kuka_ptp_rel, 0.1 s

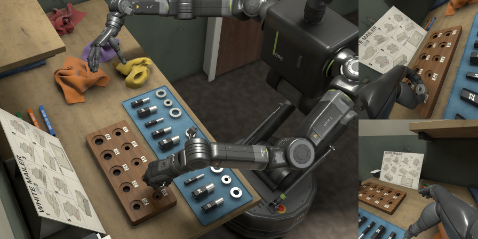R joints 46 59 -16 79 -89 63 -169, 583 -402 171, 15 60 -79, 99 -5 15, 96, tips 15 -12 123, 21 106 124, 4 106 125, -13 107 122, -28 104 102. L joints 74 13 -50 55 60 -66 -12, 680 64 74, 1 -1 -100, -75 66 -2, 23, tips 14 -26 124, 25 -64 126, 6 -64 125, -10 -43 56, -22 -42 51. Torso joints 240. Base. Camera 1081 660 1227, -40 -51 -76, -81 59 3

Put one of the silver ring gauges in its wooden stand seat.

L: PTP_REL {A1 0.27, A2 -0.62, A3 0.30, A4 -2.42, A5 0.43, A6 0.76, A7 -1.81}
L: GRIP(8.3)
